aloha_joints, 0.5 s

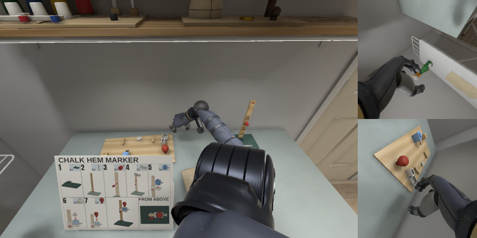R joints -15 42 44 85 -116 69 101, 374 -659 855, 15 -40 -90, 85 53 -9, 53, tips 15 13 124, 24 81 125, 6 81 125, -10 40 66, -21 39 60. L joints 76 20 -69 99 23 -97 -25, 640 110 1128, 58 72 -37, -58 69 43, 38, tips 15 -20 125, 24 -73 125, 6 -73 125, -10 -40 66, -22 -39 59. Torso joints 733. Base. Head -63 39. Camera 89 -77 1456, 35 -69 -63, -89 -46 0
[1.333, 0.352, -1.201, 1.732, 0.395, -1.693, -0.445, 0.40, 0.015, -0.020, 0.125, 0.024, -0.073, 0.125, 0.006, -0.073, 0.125, -0.010, -0.040, 0.066, -0.022, -0.039, 0.059, -0.264, 0.736, 0.766, 1.476, -2.019, 1.210, 1.759, 0.55, 0.015, 0.013, 0.124, 0.024, 0.081, 0.125, 0.006, 0.081, 0.125, -0.010, 0.040, 0.066, -0.021, 0.039, 0.060, 0.733, 0.000, 0.000, 0.000, -1.098, 0.680]

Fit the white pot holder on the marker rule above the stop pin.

[1.333, 0.352, -1.201, 1.734, 0.395, -1.694, -0.444, 0.40, 0.015, -0.020, 0.124, 0.024, -0.074, 0.126, 0.006, -0.073, 0.125, -0.010, -0.041, 0.065, -0.021, -0.039, 0.059, 0.203, 0.813, 0.430, 1.018, -1.995, 1.277, 2.017, 0.55, 0.015, 0.012, 0.124, 0.024, 0.080, 0.125, 0.006, 0.080, 0.125, -0.010, 0.040, 0.066, -0.021, 0.039, 0.060, 0.733, 0.000, 0.000, 0.000, -1.097, 0.680]
